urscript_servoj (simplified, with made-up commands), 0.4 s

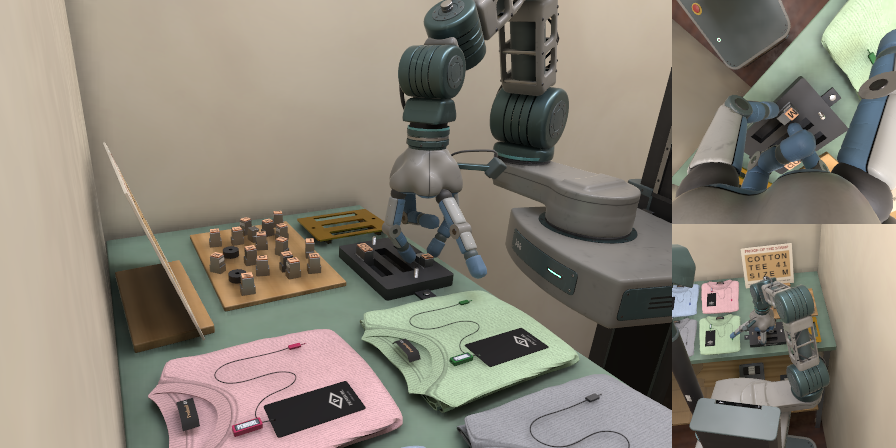R joints 74 -108 15 113 -4 51 23, 387 56 39, -2 5 -100, 97 26 0, 24, tips 0 -23 157, 126 0 136, 0 20 158, 23 0 98. Torso joints 543. Base. Camera 650 702 353, -18 -91 -37, -98 19 2
servoj([1.2847, -1.8874, 0.2589, 1.9791, -0.0777, 0.8884, 0.3993])
rq_move(217)
set_thumb([0.000, -0.023, 0.157])
set_index([0.126, 0.000, 0.136])
set_middle([0.000, 0.020, 0.158])
set_ring([0.023, 0.000, 0.098])
set_torso([0.543])
set_base([0.000, 0.000, 0.0000])

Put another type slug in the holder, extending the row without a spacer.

servoj([1.2829, -1.8857, 0.2491, 1.9751, -0.0790, 0.9021, 0.4010])
rq_move(222)
set_thumb([0.000, -0.020, 0.157])
set_middle([0.000, 0.019, 0.158])
set_base([0.000, 0.000, -0.0003])
